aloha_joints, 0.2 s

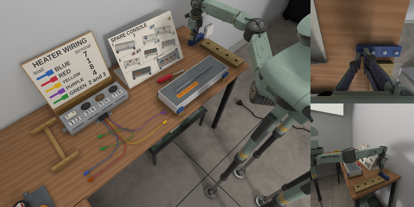R joints 40 101 -93 62 -79 93 11, 866 -101 63, 0 0 -100, 18 -98 0, 5. Torso joints 620. Base. Camera -41 705 960, 51 -28 -81, -51 -86 -2
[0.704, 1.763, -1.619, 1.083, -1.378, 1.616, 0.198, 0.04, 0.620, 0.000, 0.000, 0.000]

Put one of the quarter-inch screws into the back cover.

[0.704, 1.799, -1.596, 1.073, -1.358, 1.654, 0.159, 0.00, 0.620, 0.000, 0.000, 0.000]
